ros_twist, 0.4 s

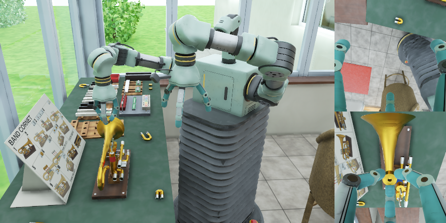R 553 -215 219, 0 -1 -100, -28 96 -1, 21, tips 0 -19 146, 15 8 147, -17 9 147. L 517 152 361, 0 0 -100, 0 -100 0, 142, tips 0 82 147, 71 -41 147, -71 -41 147. Base. Camera 1134 663 735, -66 -62 -43, -69 73 0

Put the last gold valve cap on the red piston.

right_twist: {linear: {x: 0.122, y: 0.206, z: -0.024}, angular: {x: 0.00, y: 0.00, z: 0.00}}
right_gripper: {position: 0.006}
right_thumb: {thumb_x: 0.000, thumb_y: 0.007, thumb_z: -0.002}
right_index: {index_x: -0.005, index_y: -0.002, index_z: -0.002}
right_middle: {middle_x: 0.004, middle_y: -0.003, middle_z: -0.002}
left_twist: {linear: {x: 0.000, y: 0.002, z: 0.000}, angular: {x: 0.00, y: 0.00, z: 0.00}}
left_gripper: {position: 0.142}
left_thumb: {thumb_x: 0.000, thumb_y: 0.000, thumb_z: 0.000}
left_index: {index_x: 0.000, index_y: 0.000, index_z: 0.000}
left_middle: {middle_x: 0.000, middle_y: 0.000, middle_z: 0.000}
cmd_vel: {linear: {x: 0.000, y: 0.000}, angular: {z: 0.000}}
